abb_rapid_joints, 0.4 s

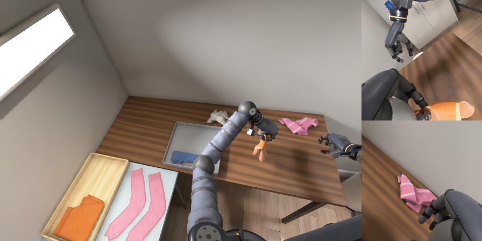R joints 24 30 -9 103 36 -71 9, 608 -264 113, 19 14 -97, 97 15 21, 17, tips 15 25 124, 15 69 126, 7 44 75, -10 40 66, -22 39 60. L joints 60 12 -39 74 76 -91 -47, 575 8 176, -1 -5 -100, 3 100 -5, 0, tips 16 -40 123, 17 -55 124, 7 -45 62, -10 -43 56, -22 -41 51. Torso joints 671. Base. Camera 54 213 972, 58 24 -78, 21 -97 -14
T_ROB_R: MoveAbsJ [24.1,30.3,-9.0,103.2,35.9,-70.8,8.9], vmax, fine, tool0;
T_ROB_R: g_MoveTo 16.6;
T_ROB_R: Set_thumb [14.8,24.8,124.4];
T_ROB_R: Set_index [15.3,69.1,125.7];
T_ROB_R: Set_middle [6.5,43.5,74.6];
T_ROB_R: Set_ring [-10.1,40.5,66.2];
T_ROB_R: Set_little [-21.5,38.8,59.9];
T_ROB_L: MoveAbsJ [59.6,12.1,-39.4,74.4,76.2,-90.5,-46.6], vmax, fine, tool0;
T_ROB_L: g_MoveTo 0.0;
T_ROB_L: Set_thumb [15.7,-39.6,122.7];
T_ROB_L: Set_index [16.6,-54.6,123.8];
T_ROB_L: Set_middle [6.6,-44.7,62.4];
T_ROB_L: Set_ring [-9.8,-43.3,55.6];
T_ROB_L: Set_little [-21.8,-41.3,50.8];
Set_torso [671.0];
Set_base [0.0,0.0,0.0];

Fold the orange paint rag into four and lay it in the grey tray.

T_ROB_R: MoveAbsJ [24.1,30.2,-9.0,103.2,35.8,-70.8,8.9], vmax, fine, tool0;
T_ROB_R: g_MoveTo 16.8;
T_ROB_R: Set_thumb [14.9,24.6,124.4];
T_ROB_R: Set_index [15.2,69.3,125.6];
T_ROB_R: Set_ring [-10.1,40.6,65.9];
T_ROB_R: Set_little [-21.1,38.8,59.2];
T_ROB_L: MoveAbsJ [59.6,12.2,-39.5,74.6,76.0,-90.4,-46.4], vmax, fine, tool0;
T_ROB_L: Set_thumb [18.7,-65.2,110.6];
T_ROB_L: Set_index [21.5,-30.0,111.1];
T_ROB_L: Set_middle [6.5,-44.8,62.4];
T_ROB_L: Set_ring [-9.9,-43.5,55.3];
T_ROB_L: Set_little [-21.3,-41.1,51.1];
